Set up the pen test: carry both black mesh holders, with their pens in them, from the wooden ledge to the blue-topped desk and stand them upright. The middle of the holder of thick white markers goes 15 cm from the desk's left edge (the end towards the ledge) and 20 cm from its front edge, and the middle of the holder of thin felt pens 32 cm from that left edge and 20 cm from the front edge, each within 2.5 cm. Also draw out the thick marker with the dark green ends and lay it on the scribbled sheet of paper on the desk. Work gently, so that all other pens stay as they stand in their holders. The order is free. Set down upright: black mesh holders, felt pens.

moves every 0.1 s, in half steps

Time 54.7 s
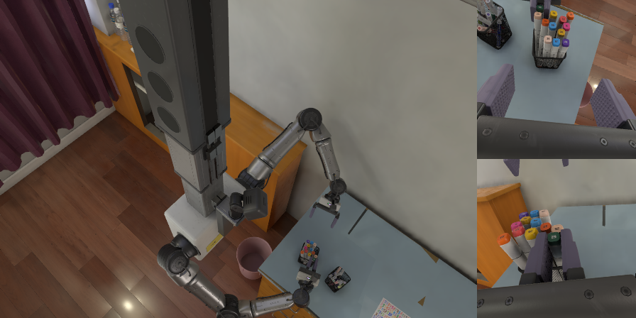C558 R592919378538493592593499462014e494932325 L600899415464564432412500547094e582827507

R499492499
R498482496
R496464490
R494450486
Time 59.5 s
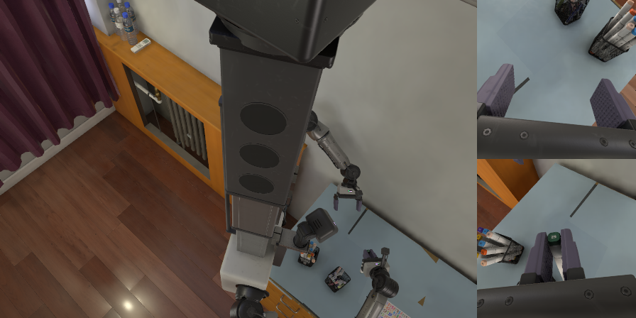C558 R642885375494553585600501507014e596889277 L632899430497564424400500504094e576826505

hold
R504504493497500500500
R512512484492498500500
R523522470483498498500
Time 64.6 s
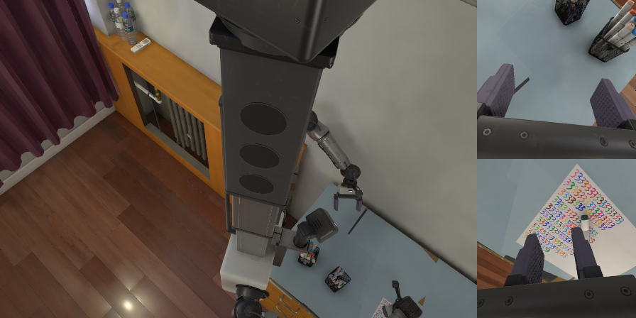C558 R668922323498599512598500520036e599875276 L632899430497564423400500504094e576826505

hold
hold
hold
hold
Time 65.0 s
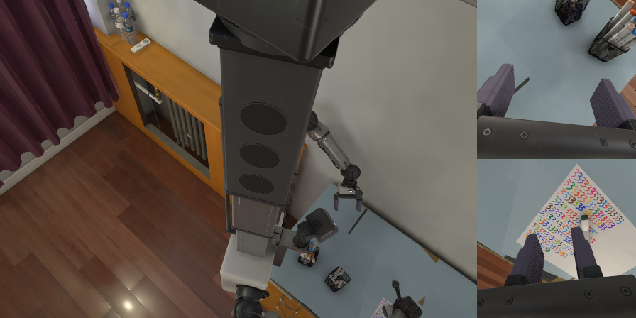C558 R668922323498599512598500520036e599875276 L632899430497564424400500504094e576826505

hold
hold
hold
hold
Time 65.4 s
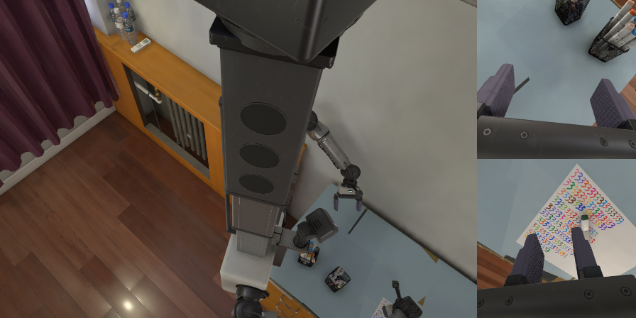C558 R668922323498599512598500520036e599875276 L632899430497564424400500504094e576826505

done
